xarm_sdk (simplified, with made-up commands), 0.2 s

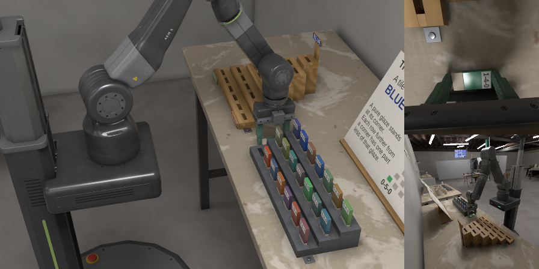R 518 16 835, -1 0 -100, 100 4 -1, 67. Base. Camera 88 -1206 1802, 14 79 -59, 98 -20 -3
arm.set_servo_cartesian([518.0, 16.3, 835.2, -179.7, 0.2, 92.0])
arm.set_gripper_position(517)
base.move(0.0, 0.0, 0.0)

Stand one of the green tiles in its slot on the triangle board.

arm.set_servo_cartesian([520.7, 23.5, 845.6, -180.2, 0.2, 92.0])
arm.set_gripper_position(444)
base.move(0.0, 0.1, 0.0)
